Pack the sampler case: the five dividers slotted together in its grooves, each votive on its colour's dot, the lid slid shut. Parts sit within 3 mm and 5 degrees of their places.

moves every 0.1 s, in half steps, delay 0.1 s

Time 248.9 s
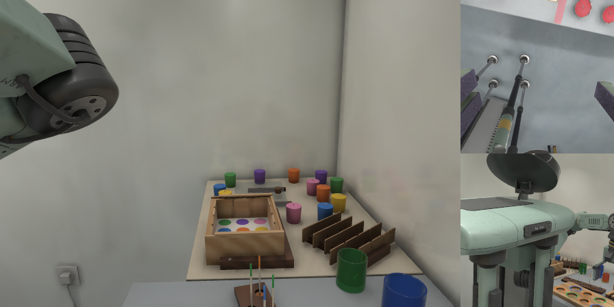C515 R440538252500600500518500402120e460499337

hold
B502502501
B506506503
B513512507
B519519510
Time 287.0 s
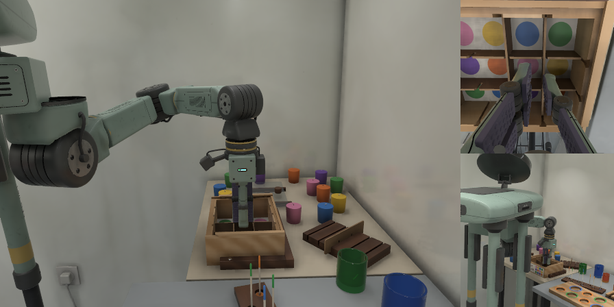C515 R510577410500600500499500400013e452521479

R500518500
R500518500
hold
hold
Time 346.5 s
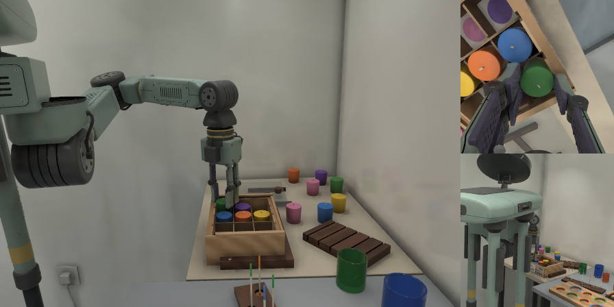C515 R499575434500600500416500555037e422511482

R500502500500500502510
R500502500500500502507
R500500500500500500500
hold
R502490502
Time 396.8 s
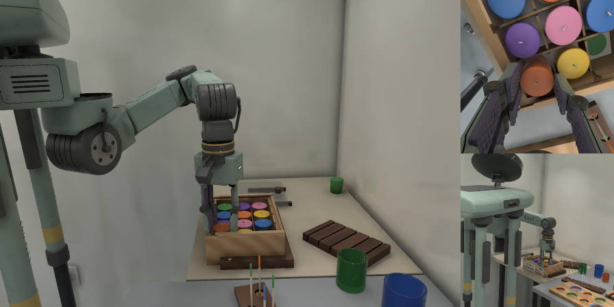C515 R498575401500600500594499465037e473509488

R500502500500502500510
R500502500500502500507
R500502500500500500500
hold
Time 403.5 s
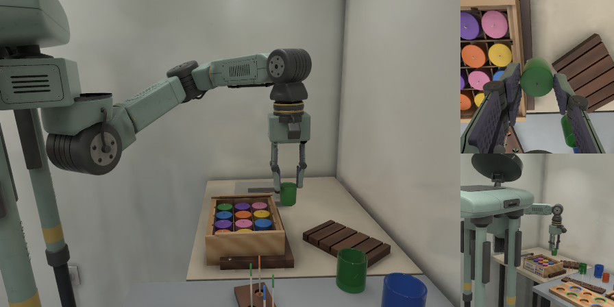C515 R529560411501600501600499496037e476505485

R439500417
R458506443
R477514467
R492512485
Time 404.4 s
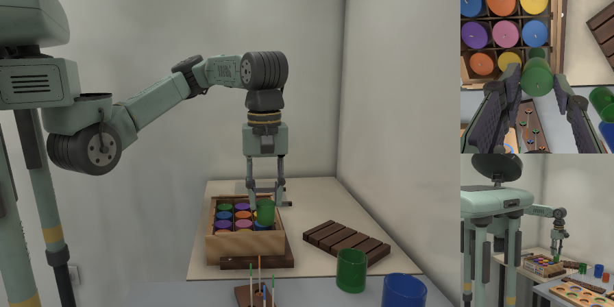C515 R521562401501600500600499495037e479504481

R500546500
R502542500
R500532500
R500524500
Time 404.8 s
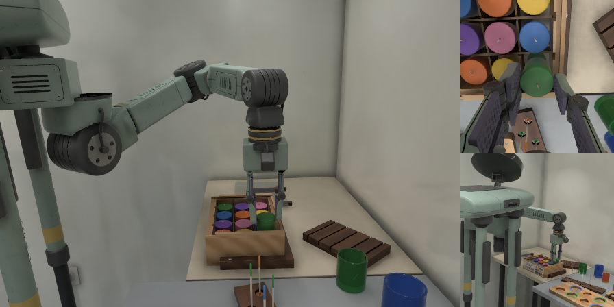C515 R521571401501600500600499495037e481507482

R500512500
hold
hold
R500500500500500500510
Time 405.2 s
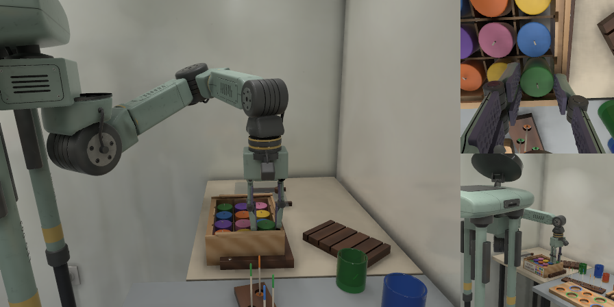C515 R521574401501600500600499495037e481508482

R500500500500500500507
hold
hold
R500498500
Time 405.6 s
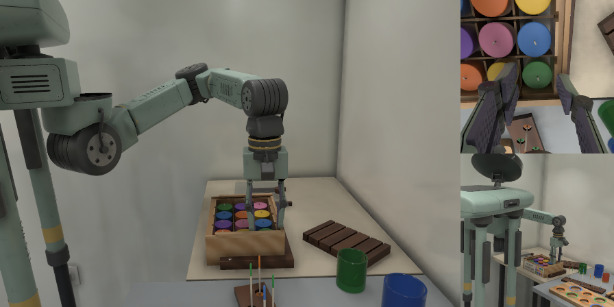C515 R521574401501600500600499495044e481508482

R500486500
R500474500
R500472500
R500478500
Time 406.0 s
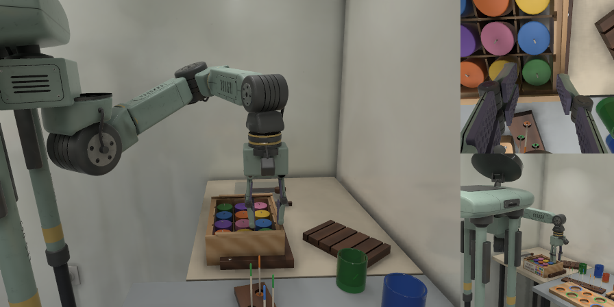C515 R521569401501600500600499495044e480506482

R500486500
hold
R500500500
hold
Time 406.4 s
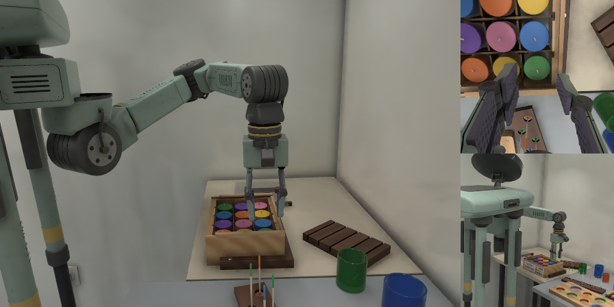C515 R521568401501600500600499495044e480505482

hold
R500500502 B499499500
R503500504
R503500504 B498498501
R503500506 B498497501
R503500508 B497495501
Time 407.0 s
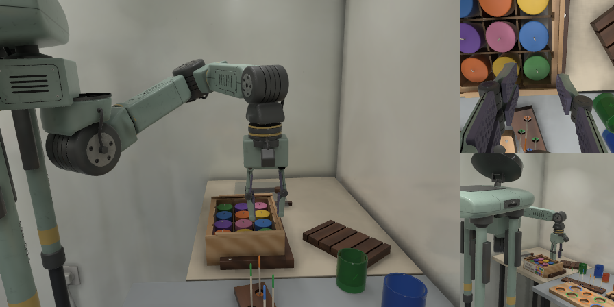C515 R521568401501600500600499495044e479506481

R505500509500502500500 B496495501
R506500511 B495494502
R506500513 B494494502
R508500515 B494493502
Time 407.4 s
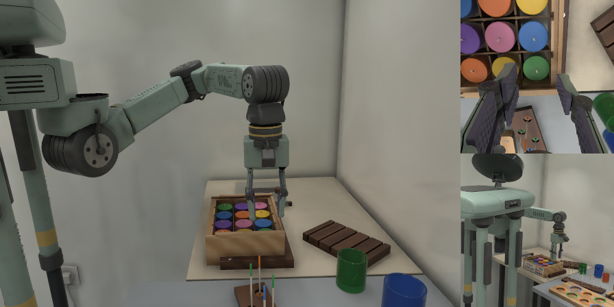C515 R521568401501600500600499495044e476506480

R508500515 B493492502
R508500517 B493491502
R508500517500502500500 B492490502
R509500519 B491489502
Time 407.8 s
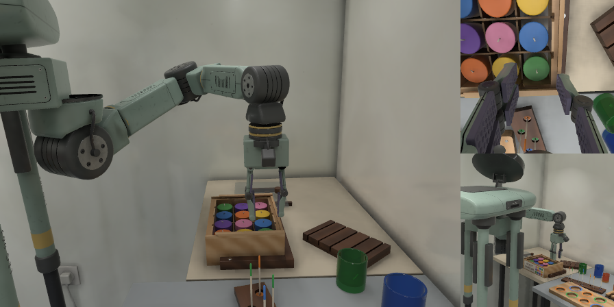C515 R521568401500600500600499495044e473507478

R511500521 B491489503
R511500523 B491489503
R511500525500502500500 B490488503
R511500523 B490488503
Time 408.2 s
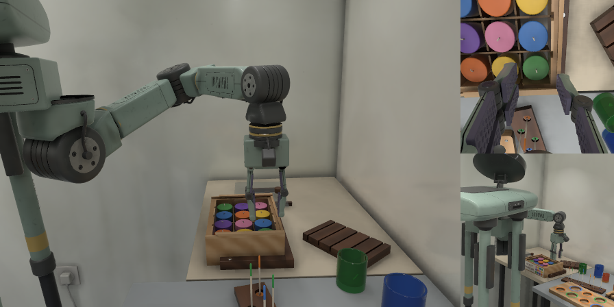C515 R521568401500600500600500495044e468508474

R511500523 B490487503
R511500525 B489487503
R513500524 B489487504
R511500525500502500500 B489487504
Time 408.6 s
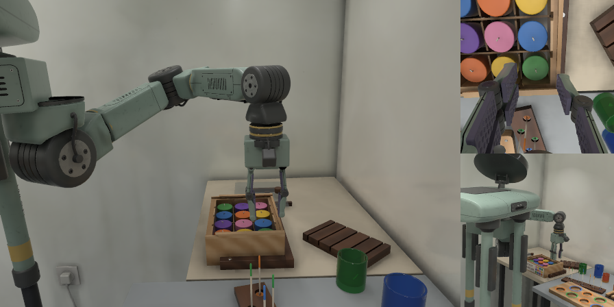C515 R521568401500600500600500495044e463509470

R514500526 B489487503
R514500526 B489486503
R513500524502502500500 B489486503
R511500525 B489487504
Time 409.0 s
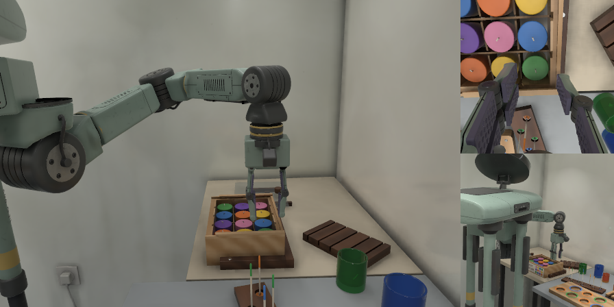C515 R522568401500600499600500495044e458511465

R512500527 B489487504
R512498527 B489487504
R513500522500502500500 B489487503
R513502522 B489487503
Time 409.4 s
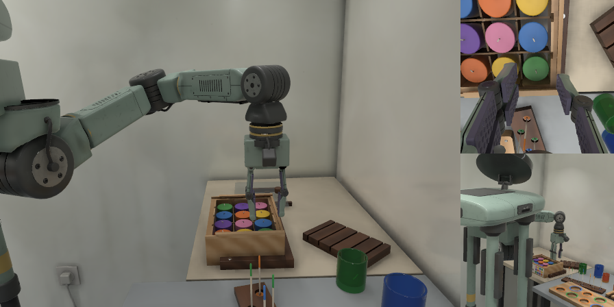C515 R522568401500600500600500495044e453511460

R511500523 B490488503
R509500523 B491488503
R509500523500502500500 B491489503
R511500521 B491489502
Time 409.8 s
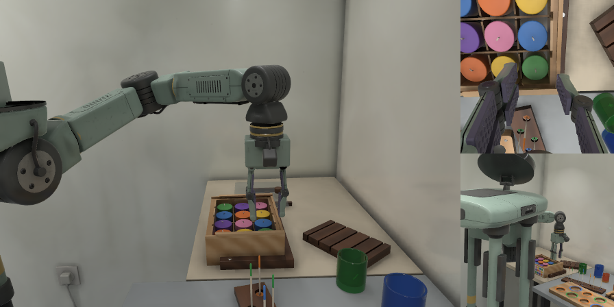C515 R522568401500600500600500495044e450512455

R511500519 B492490502
R508500517 B493491502
R508502517 B493492503
R506500515 B493492502
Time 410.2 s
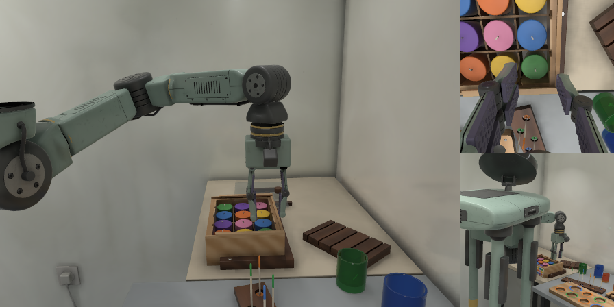C515 R522568401500600500600500495044e447513451

R506498513500502500500 B494493502
R508500511 B495493501
R506502511 B495494502
R503500508 B496496501
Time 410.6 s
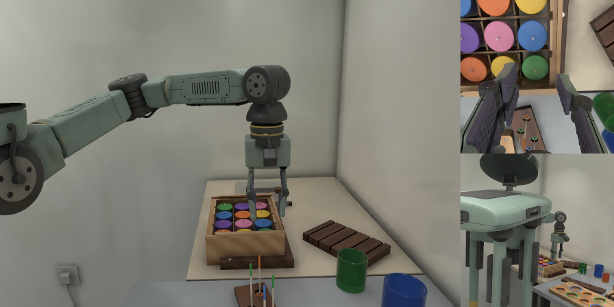C515 R522568401500600500600500495044e445513448

R503498506 B497497501
R503500506 B498497501
hold
hold
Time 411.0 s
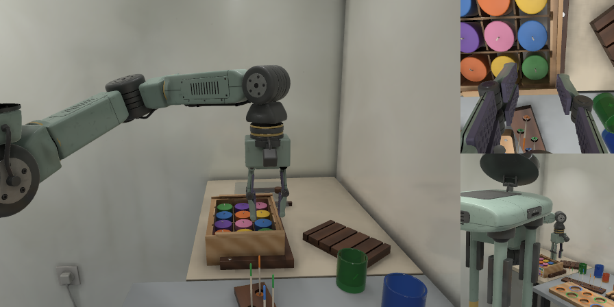C515 R522568401500600500600500495044e444513447

hold
R506500527500500500492
R512502557
R518504590
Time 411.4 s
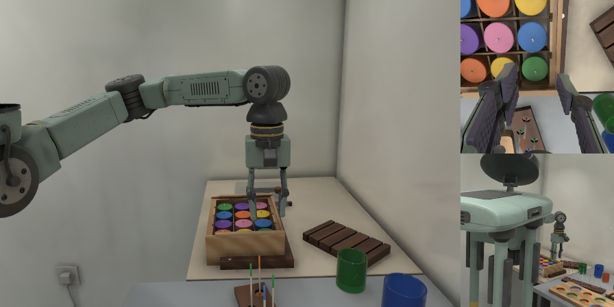C515 R523568404500600500600500495040e443514448

R523504614
R525504626
R525506624
R525506628
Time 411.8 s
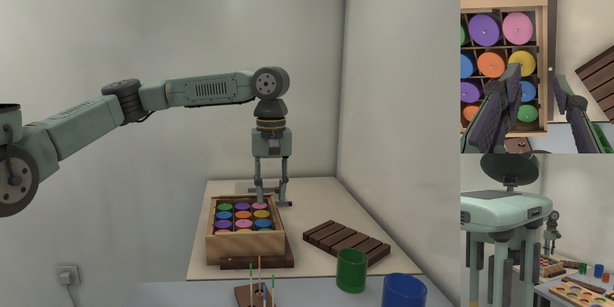C515 R528569428500600499600500495036e441517450

R525506628
R525506624502502500500
R527504626
R525504616
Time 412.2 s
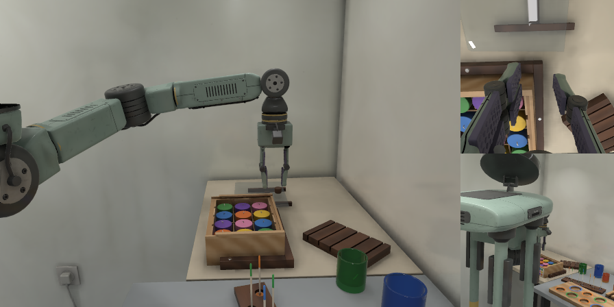C515 R533570454499600499600501495036e445519448

R522504606
R516502575
R510500547
R507500523
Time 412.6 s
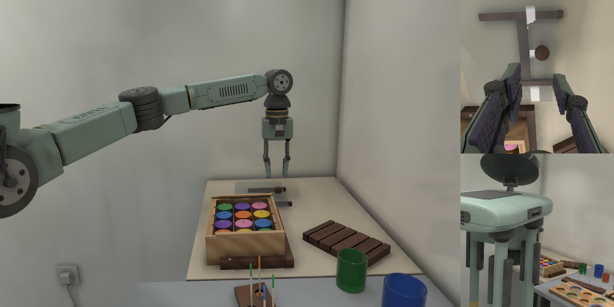C515 R537570474499600499600501495036e453520445

R506500511
R503500506
hold
hold
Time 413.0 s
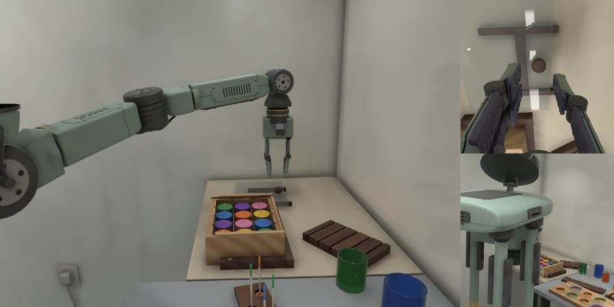C515 R538570476500600500600500494036e454521444

hold
R502526498500500500497
R504550497
R504558497
R502550498
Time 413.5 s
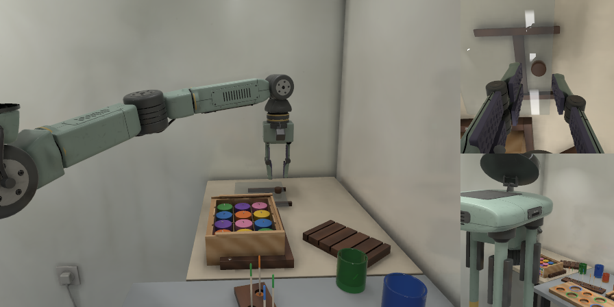C515 R538577476500600500600500494033e454524445

R500542500
R500534500500500498467
R500520500
hold
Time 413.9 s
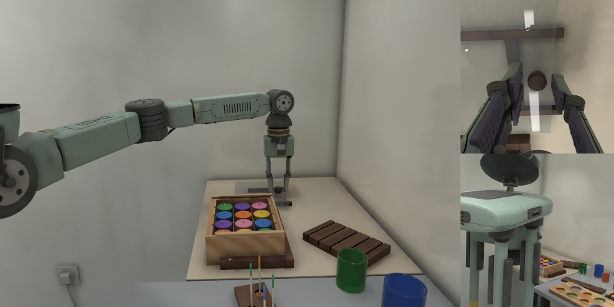C515 R539586476500600500600500494023e453528446

hold
hold
hold
hold
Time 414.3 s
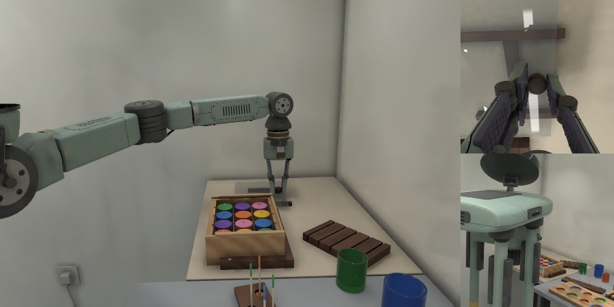C515 R539586476500600500600500494020e453528446

hold
R500472500
R500444500
R500422500
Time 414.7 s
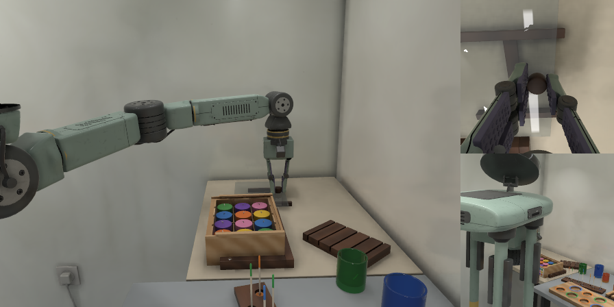C515 R539582476501600499600499494020e453525446

R500418498
R493434495500494502500
R485452490500484502500
R471474480500466500500
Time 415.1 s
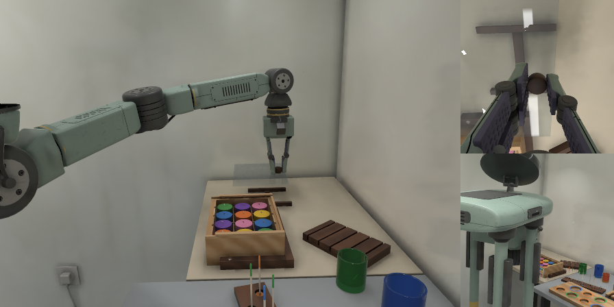C515 R538567475500600500600500498020e453518445

R458490469500448500500
R449500462500440500500
R446500459498438500500
R444500459498436500500
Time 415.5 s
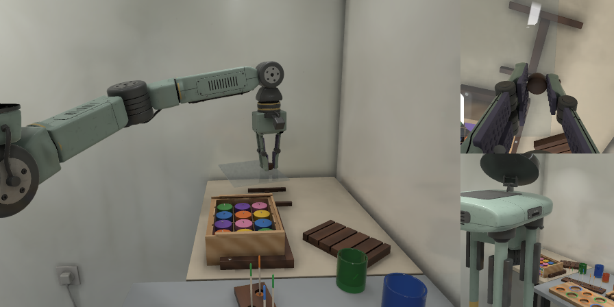C515 R527565467501600501592499540020e438516450

R444500459498436502500
R444500459498436502500
R444500459496436501500
R444500459498434500500
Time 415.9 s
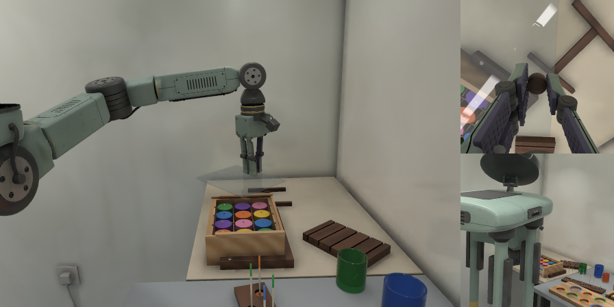C515 R517565460501600501568499573020e425513453

R446500459498436500500
R446498459498436502500
R446498461498436500500
R444500459498436500500
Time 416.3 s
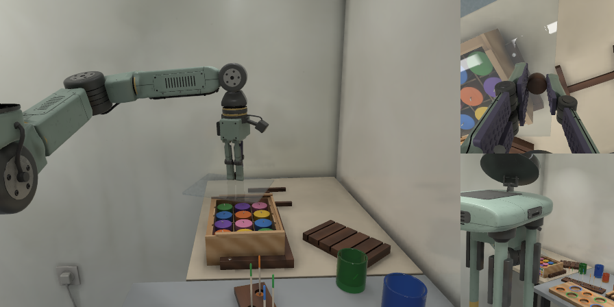C515 R505565451501600501527499596020e413509453

R444500459498436500500
R444498459498434500500
R444500461500434500500e451496494
R444500459500436500500e453512498
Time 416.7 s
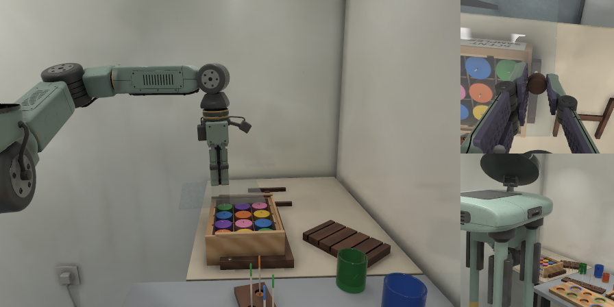C515 R493565443501600501480499598020e401505451

R446500461500436500500e455498492
R446498461500436502500e456488488
R446498459500438502500e459504493
R446500461502436500500e457504492
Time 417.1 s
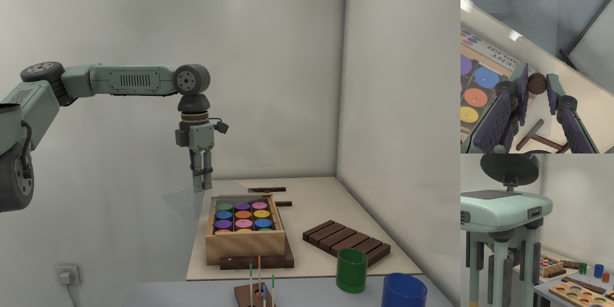C515 R480565433500600503434497575020e392505450

R446500461502436500500e456494486
R444500459500434500500e456504488
R446498459500436500500e458506487
R444500461500436500500e455490480
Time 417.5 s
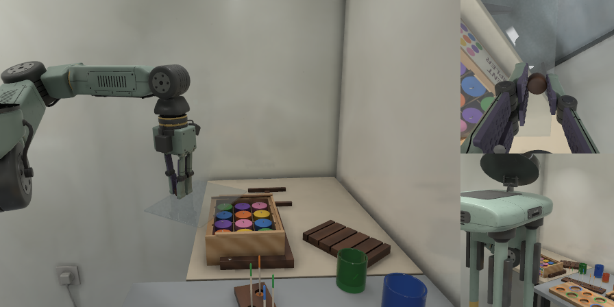C515 R468565425499600504407497536020e382505447

R449500464500442500500e458478473
R462506473500456500500e472492484
R480512485500474500500e488514500
R493510493500488500500e497522508
